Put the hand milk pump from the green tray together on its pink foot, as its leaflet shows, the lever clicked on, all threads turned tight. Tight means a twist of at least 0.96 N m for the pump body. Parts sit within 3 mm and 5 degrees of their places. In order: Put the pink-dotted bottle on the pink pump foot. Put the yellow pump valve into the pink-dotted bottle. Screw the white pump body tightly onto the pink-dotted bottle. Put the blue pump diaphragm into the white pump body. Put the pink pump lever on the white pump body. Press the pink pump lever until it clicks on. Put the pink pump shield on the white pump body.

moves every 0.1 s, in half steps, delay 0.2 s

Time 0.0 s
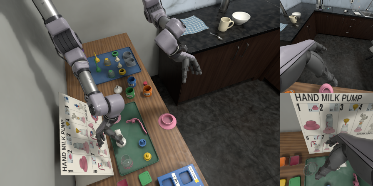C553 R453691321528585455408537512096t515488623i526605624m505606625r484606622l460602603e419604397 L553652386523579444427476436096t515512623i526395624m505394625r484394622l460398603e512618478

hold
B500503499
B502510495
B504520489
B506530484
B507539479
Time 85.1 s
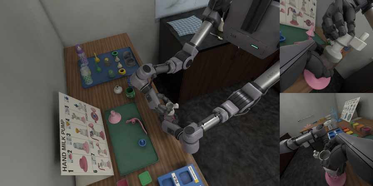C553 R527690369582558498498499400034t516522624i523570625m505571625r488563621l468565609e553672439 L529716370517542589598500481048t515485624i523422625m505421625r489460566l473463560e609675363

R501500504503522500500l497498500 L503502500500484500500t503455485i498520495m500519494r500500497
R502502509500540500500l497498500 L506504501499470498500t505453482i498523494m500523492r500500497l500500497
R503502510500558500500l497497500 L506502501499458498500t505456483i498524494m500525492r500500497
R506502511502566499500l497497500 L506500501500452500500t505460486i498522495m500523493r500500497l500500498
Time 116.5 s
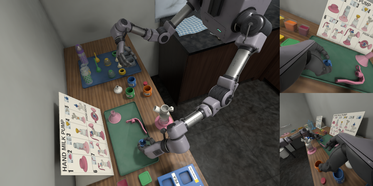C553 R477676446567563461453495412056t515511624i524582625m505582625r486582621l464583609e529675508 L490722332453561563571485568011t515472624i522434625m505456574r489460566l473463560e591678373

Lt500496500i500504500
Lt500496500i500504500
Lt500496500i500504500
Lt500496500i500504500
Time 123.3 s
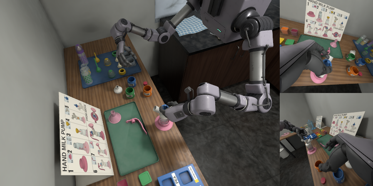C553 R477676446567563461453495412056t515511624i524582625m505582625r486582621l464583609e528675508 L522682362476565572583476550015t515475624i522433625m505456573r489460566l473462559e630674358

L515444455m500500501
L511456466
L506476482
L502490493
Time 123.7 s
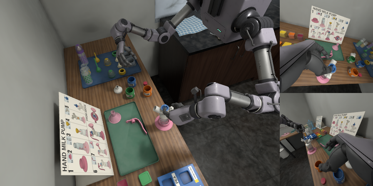C553 R477676446567563460453495412056t515511624i524582625m505582625r486582621l464583609e529675508 L525670353476565572583476550015t515475624i522433625m505456574r489460566l473462559e635661349

hold
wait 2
Lt500501501i500498501
Lt500509501i501488502m500500511
Lt500522502i502479502m500487534
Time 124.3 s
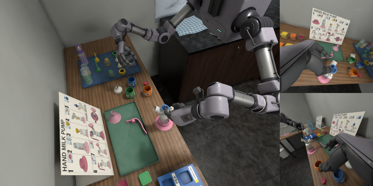C553 R477676446567563461453495412056t515511624i524582625m505582625r486582621l464583609e529675508 L526669352476565572583476550015t515475625i522432626m505456574r489460566l473462559e635659348

Lt500531499i503469499m500456547
Lt500528497i503474497m500442536
Lm500454515
Lm500476501
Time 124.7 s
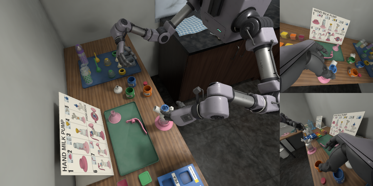C553 R477676446567563461453495412056t515511624i524582625m505582625r486582621l464583609e529675508 L526669352476565572583476550081t515505625i525400626m505418624r489460566l473462559e635659348

hold
hold
hold
L488508497490496503500t500493501i500503501m500504500
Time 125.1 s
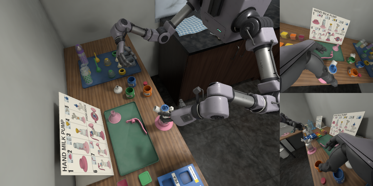C553 R477676446567563461453495412056t515511624i524582625m505582625r486582621l464583609e529675508 L526669352476565572583476550096t515512623i526395625m505394625r489460566l473462559e635659348

L475516494481492508500t500489501i499507501m500508500
L469520496476490509500t500487501i499510501m500510500
L468522495472488507500t500489500i499510500m500511500
L468524498472490504500t500489500i499509499m500511500
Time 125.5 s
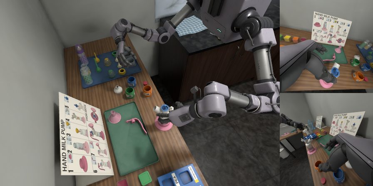C553 R477676446567563461453495412056t515511624i524582625m505582625r486582621l464583609e529675508 L521672351470572562581485556084t515501624i525403626m505402625r489460566l473462559e630667353

L466526499474492500500t500489500i499509499m500511500
L463528498473492495500t500489500i499510500m500511500
L463530501474492493500t500489500i499510500m500510500
L461534505473496488500t500490500i499511500m500511500
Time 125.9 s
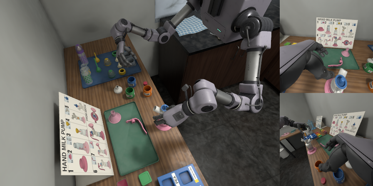C553 R477676446567563461453495412056t515511624i524582625m505582625r486582621l464583609e529675508 L514678349466583545577498563057t515488624i524415625m505416625r489460566l473462559e617681365

L461536508473498485500t500491500i499511500m500511500
L460538511472500481500t500491500i499511500m500511500
L460542514473502478500t500491500i499511500m500511500
L460546517474506477500t500498500i500501500m500501500
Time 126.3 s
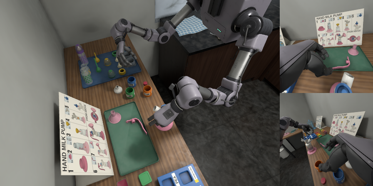C553 R477676446567563461453495412056t515511624i524582625m505582625r486582621l464583609e529675508 L505686350475593526576502565031t515476624i523429625m505430625r489460566l473462559e597688383

L460548521473510475500t501491498i500504499m500504499r500500498l500500498
L462546523473512475500t500499500i500503500m500502500r500501500l500500501
L463546524476514476500t500497499i500503499m500502499l500500501
L467548526477516475500t501491498i500505499m500505499r500500498l500500499
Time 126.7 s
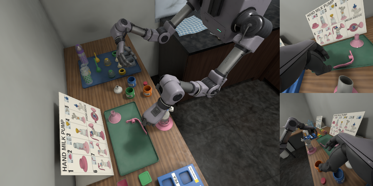C553 R477676446567563461453495412056t515511624i524582625m505582625r486582621l464583609e529675508 L497697353493599509580500559017t515468624i522435625m505436625r489460565l473462559e582688399

L467548526476518476500t500501500i500499500m500500501r500500501l500499500
L468546528477518477500t500496499i500502500m500502500r500499500l500500499
L470544526478518479500t499506502i500499501m500498501r500500502l500500501
L473542524480518480500m500499500
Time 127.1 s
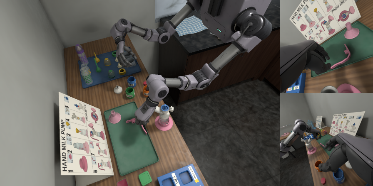C553 R477676446567563461453495412056t515511624i524582625m505582625r486582621l464583609e529675508 L491707358512599491587494549013t516466623i522437625m505437625r489460565l473462559e573684410

L477538523481518482500
L484530518486514486500
L489520511491508492500
L495510504495504497500
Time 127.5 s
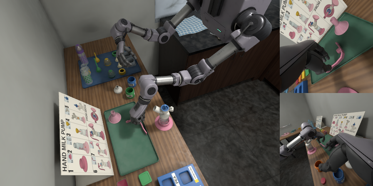C553 R477676446567563461453495412056t515511624i524582625m505582625r486582621l464583609e529675508 L486715363524594476591487539018t515470625i522437625m505437625r489460566l473462559e568681416

hold
hold
hold
L503516498
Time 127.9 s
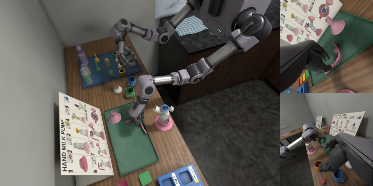C553 R477676446567563461453495412056t515511624i524582625m505582625r486582621l464583609e529675508 L486716363525593473592486537018t515470625i522437625m505437625r489460566l473462559e568681417

L506532495502500499500
L508540494
L507534492
L505528493
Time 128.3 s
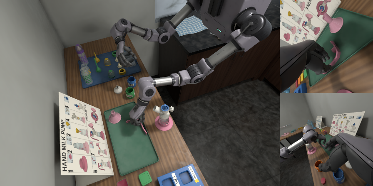C553 R477676446567563461453495412056t515511624i524582625m505582625r486582621l464583609e529675508 L487722362525593474592486537018t515470625i522437625m505437625r489460566l473462559e569682416

L505518496
hold
hold
L500500500t500497500i500502500m500501500
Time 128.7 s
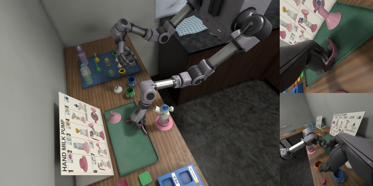C553 R477676446567563461453495412056t515511624i524582625m505582625r486582621l464583609e529675508 L488726361525593474592486537018t515470625i522437625m505437625r489460566l473462559e571683415

Lt500493500i500505500m500504500
Lm500504500
Lt500498499i500505500m500505500
Li500505500m500505500
Li500505500m500505500
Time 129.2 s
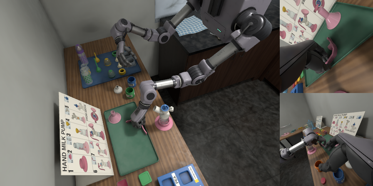C553 R477676446567563461453495412056t515511624i524582625m505582625r486582621l464583609e529675508 L488726362525593474592486537010t514466625i521441625m505440625r489460566l473462559e571683415

Lt501500500i499506500m500505500
Lm500505500
Lt501494498i500504498m500502498r500500499
Lt502481494i499508496m500506496r500500497l500500498
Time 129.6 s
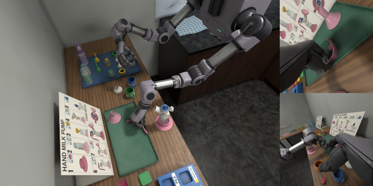C553 R477676446567563461453495412056t515511624i524582625m505582625r486582621l464583609e529675508 L488726361525593474592486537005t514467624i521447626m505446625r489460566l473462559e571683415

Lt503471488i499512494m500510494
Lt504471487i499513494m500511494r500500497l500500497
Lt504471487i499515493m500513493r500500497
Lr500500497l500500498
